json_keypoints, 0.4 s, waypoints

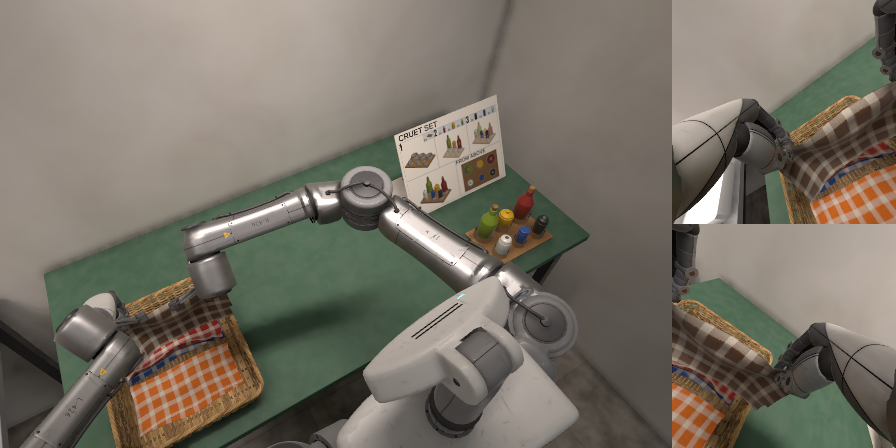R 603 225 255, 5 -1 -100, 100 0 5, 0, tips 18 46 132, 25 62 135, 7 61 135, -11 56 131. L 606 426 257, 5 0 -100, -100 0 -5, 0, tips 18 -46 133, 25 -61 135, 6 -59 134, -11 -55 132. Base. Camera -26 222 1165, 55 -30 -78, -50 -87 -1
{"right": {"points": [597.2, 226.5, 375.3, 593.3, 225.4, 254.9, 613.3, 225.4, 255.9], "thumb": [18.0, 46.3, 132.5], "index": [25.1, 62.1, 135.5], "middle": [6.5, 61.2, 135.1], "ring": [-11.4, 56.3, 131.3]}, "left": {"points": [599.7, 426.3, 377.0, 595.7, 426.3, 256.6, 615.7, 426.3, 257.6], "thumb": [18.0, -46.2, 132.6], "index": [25.2, -60.6, 135.5], "middle": [6.3, -59.5, 134.4], "ring": [-11.3, -55.2, 131.6]}, "base": [0.0, 0.0, 0.000]}

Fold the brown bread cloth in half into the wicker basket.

{"right": {"points": [597.8, 224.6, 375.6, 593.9, 224.5, 255.3, 613.9, 224.4, 256.3], "thumb": [19.0, 57.3, 128.4], "index": [23.1, 51.8, 131.5], "middle": [6.2, 57.1, 133.0], "ring": [-11.5, 56.2, 131.3]}, "left": {"points": [601.0, 425.3, 376.9, 596.2, 425.1, 256.5, 616.2, 424.9, 257.4], "thumb": [19.0, -57.1, 127.5], "index": [23.3, -50.2, 131.5], "middle": [6.1, -56.3, 133.6], "ring": [-11.3, -56.7, 131.6]}, "base": [-2.6, 48.7, 0.000]}
